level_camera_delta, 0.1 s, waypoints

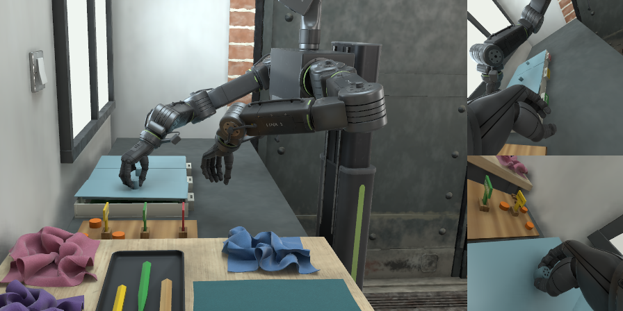R -261 432 1345, -2 100 -4, -79 -4 -61, 14, tips 13 26 104, 19 52 105, 6 53 105, -9 36 47, -18 35 43. L -17 389 1273, 7 100 5, 56 0 -83, 18, tips 13 -24 104, 17 -55 105, 4 -55 105, -11 -55 102, -23 -56 92. Base. Camera 501, 1 25 97, 100 -3 0

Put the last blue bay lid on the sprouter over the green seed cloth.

R500499500500499500486t502516495i499491497m500494497r500500500l500500500 L500500501500500500499t501500500i500499499m500500500r500501500l500500500 B500500500
